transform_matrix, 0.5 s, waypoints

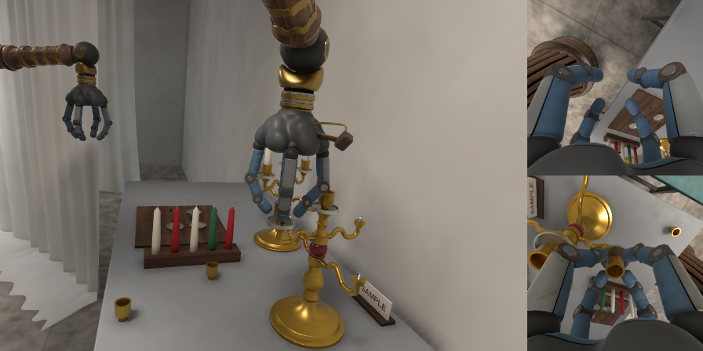R 536 -563 272, -1 0 -100, -68 74 0, 38, tips 0 -29 179, 29 0 179, 0 29 179, -29 0 179. L 471 359 259, 0 0 -100, 66 75 0, 59, tips 0 40 179, 39 0 179, 0 -39 179, -39 0 179. Camera 93 -936 468, 69 68 -24, 71 -69 11
right matrix: -0.738 -0.675 -0.006 0.536 -0.675 0.738 0.001 -0.563 0.004 0.004 -1.000 0.272; gripper: 0.038; thumb: 0.000 -0.029 0.179; index: 0.029 0.000 0.179; middle: 0.000 0.029 0.179; ring: -0.029 0.000 0.179
left matrix: -0.752 0.660 0.003 0.471 0.660 0.752 -0.003 0.359 -0.004 0.000 -1.000 0.259; gripper: 0.059; thumb: 0.000 0.040 0.179; index: 0.039 0.000 0.179; middle: 0.000 -0.039 0.179; ring: -0.039 0.000 0.179

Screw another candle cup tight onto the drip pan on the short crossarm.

right matrix: 0.047 -0.999 -0.005 0.536 -0.999 -0.047 0.003 -0.563 -0.003 0.005 -1.000 0.272; thumb: 0.000 -0.028 0.179; ring: -0.028 0.000 0.179
left matrix: -0.752 0.660 0.003 0.471 0.660 0.752 -0.005 0.359 -0.005 -0.001 -1.000 0.259; thumb: 0.000 0.041 0.179
